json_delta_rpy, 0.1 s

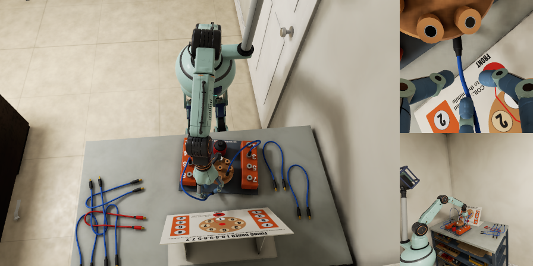R 654 -60 110, 32 12 -94, 88 32 34, 34, tips 0 -25 147, 22 13 147, -21 13 147. Base. Camera 1010 -122 1213, -49 4 -87, 8 100 0

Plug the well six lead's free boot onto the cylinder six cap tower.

{"arm": {"position": {"x": 2.3, "y": -3.0, "z": -3.5}, "rotation": {"roll": 0.7, "pitch": 0.9, "yaw": -2.5}, "grip": 0.28}}
